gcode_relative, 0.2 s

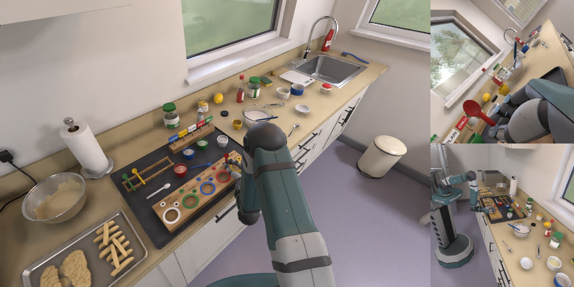R 593 103 66, 71 70 3, 70 -71 -5, 4, tips 15 37 125, 25 55 126, 7 57 125. Base. Head -2 44. Camera 22 171 752, 71 -2 -70, -3 -100 0

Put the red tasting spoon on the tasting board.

G91 G1 X0.0 Y0.1 Z-4.4 A0.0 B0.0 C0.0 S0.0
